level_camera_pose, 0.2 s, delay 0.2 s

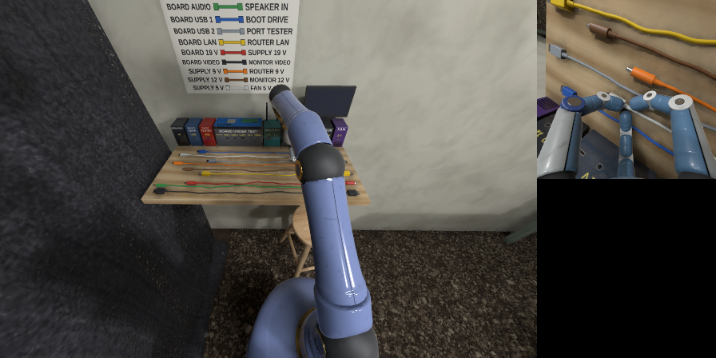R 142 437 577, 41 91 -8, -89 42 18, 12, tips 0 -13 132, 13 6 132, -13 7 132. Base. Head 0 44. Camera 441, 0 69 72, 100 0 0
R536609394541591492411542518012t500500500i500500500m500500500 B500500500 E500500

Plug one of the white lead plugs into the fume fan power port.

R537611394542590492412543518000t500507496i490496494m510495494
